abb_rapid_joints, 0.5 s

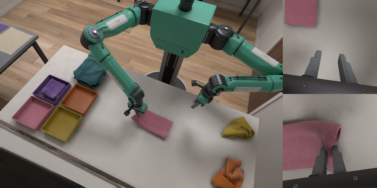R joints 100 18 -124 97 -81 53 -104, 568 -39 50, 1 10 -99, -6 -99 -10, 12. L joints 86 71 -86 135 86 -77 -34, 433 254 182, 15 -20 -97, -97 14 -18, 34. Torso joints 609. Base. Camera 976 118 1049, -47 -17 -86, -41 91 4
T_ROB_R: MoveAbsJ [100.4,18.4,-123.8,96.6,-81.3,52.9,-104.2], vmax, fine, tool0;
T_ROB_R: g_MoveTo 12.1;
T_ROB_L: MoveAbsJ [85.5,70.7,-85.8,135.3,86.1,-76.7,-34.1], vmax, fine, tool0;
T_ROB_L: g_MoveTo 34.2;
Set_torso [609.1];
Set_base [0.0,0.0,0.0];

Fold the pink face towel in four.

T_ROB_R: MoveAbsJ [104.8,15.6,-121.1,95.7,-76.5,59.5,-104.5], vmax, fine, tool0;
T_ROB_R: g_MoveTo 8.2;
